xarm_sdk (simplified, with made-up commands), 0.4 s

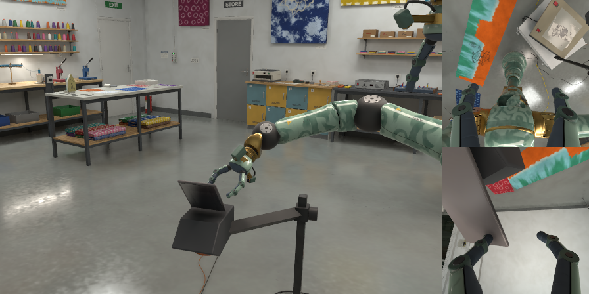R 497 -382 1201, 71 40 -58, -55 83 -10, 52, tips 0 -32 96, 0 31 97. L 302 -6 1455, 0 0 -100, 0 -100 0, 83, tips 0 50 96, 0 -49 97. Camera 653 424 1505, -19 -95 -25, -98 19 1
right.set_servo_cartesian([497.1, -382.2, 1201.3, -170.3, 54.2, -138.6])
right.set_gripper_position(533)
right.move_thumb(0.0, -32.4, 96.1)
right.move_index(0.0, 30.7, 96.6)
left.set_servo_cartesian([301.8, -6.4, 1455.3, -179.9, 0.1, 0.0])
left.set_gripper_position(850)
left.move_thumb(0.0, 49.7, 96.4)
left.move_index(0.0, -49.3, 96.7)

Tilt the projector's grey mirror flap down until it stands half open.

right.set_servo_cartesian([507.3, -363.3, 1181.0, -170.8, 54.0, -138.7])
right.set_gripper_position(521)
right.move_thumb(0.0, -30.8, 96.5)
right.move_index(0.0, 30.4, 96.8)
left.set_servo_cartesian([303.8, -5.5, 1454.7, -180.0, 0.1, 0.1])
